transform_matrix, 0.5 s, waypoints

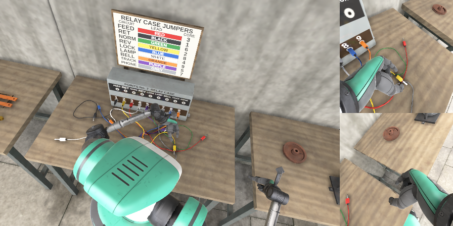R 468 -393 1018, 24 70 -68, 58 -66 -48, 28, tips 15 17 124, 15 76 125, 6 44 74, -10 40 66, -21 39 59. L 455 76 954, -40 -55 -73, -91 12 41, 27, tips 15 -18 125, 15 -76 126, 6 -44 74, -10 -40 66, -21 -39 59. Base. Camera -152 -153 2055, 54 25 -80, 55 -83 11
right matrix: 0.779 0.581 0.237 0.468 0.281 -0.661 0.696 -0.393 0.561 -0.475 -0.677 1.018; gripper: 0.028; thumb: 0.015 0.017 0.124; index: 0.015 0.076 0.125; middle: 0.006 0.044 0.074; ring: -0.010 0.040 0.066; little: -0.021 0.039 0.059
left matrix: 0.142 -0.906 -0.400 0.455 -0.824 0.115 -0.554 0.076 0.548 0.408 -0.730 0.954; gripper: 0.027; thumb: 0.015 -0.018 0.125; index: 0.015 -0.076 0.126; middle: 0.006 -0.044 0.074; ring: -0.010 -0.040 0.066; little: -0.021 -0.039 0.059
base: 0.000 0.000 0.000

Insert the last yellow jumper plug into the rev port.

right thumb: 0.015 0.018 0.125; index: 0.016 0.076 0.125
left matrix: -0.417 -0.763 -0.493 0.445 -0.664 0.627 -0.408 0.068 0.620 0.157 -0.769 0.934; gripper: 0.026; thumb: 0.015 -0.017 0.125; index: 0.015 -0.075 0.125; middle: 0.006 -0.043 0.074; ring: -0.010 -0.040 0.065
